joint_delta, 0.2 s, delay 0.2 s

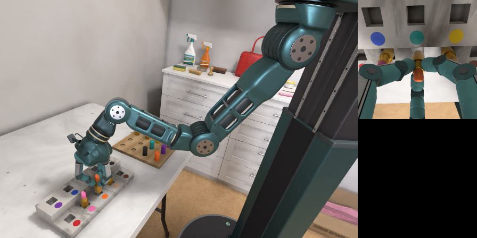R joints 1 25 90 18 -79 155, 569 29 79, 0 0 -100, -89 -45 0, 10, tips 0 -12 152, 13 7 152, -11 6 152. Torso joints 632. Base. Camera 422 490 551, -15 -88 -46, -99 11 12

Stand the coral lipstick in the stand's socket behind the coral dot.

R499498491500511497490t500512494i484490491m516492491 B500500500
